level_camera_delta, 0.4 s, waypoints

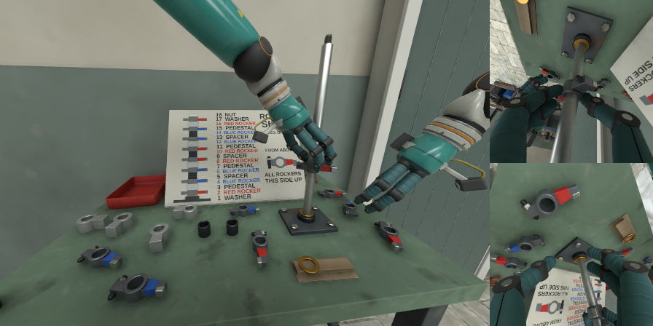R 254 167 303, -50 84 21, -59 -15 -79, 43, tips 0 -30 146, 12 30 147, -12 29 146. L 150 97 343, 58 81 4, -27 14 95, 26, tips 0 20 146, 12 -19 145, -12 -28 146. Base. Head -6 17. Camera 252, 0 29 96, 100 0 0

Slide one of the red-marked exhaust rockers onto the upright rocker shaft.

R500500500500500500501t500500500i500500500m500500500 L500582499500500499485t500487495i500515495m500500500
